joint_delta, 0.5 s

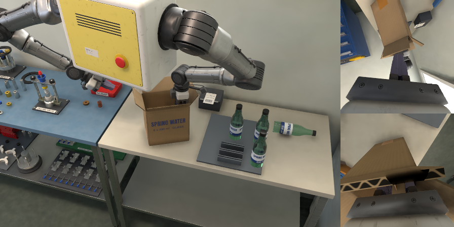R joints 45 20 -100 96 45 -71 138, 326 -27 1068, -2 3 -100, -78 -63 0, 28. L joints -34 71 -36 124 30 2 141, 187 259 1169, 41 -70 -58, 89 16 44, 0. Torso joints 759. Base. Camera -701 -592 2039, 64 39 -66, 50 -87 -3

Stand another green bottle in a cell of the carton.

R499499499498499500500515 L501500499499500501500501 B500500500
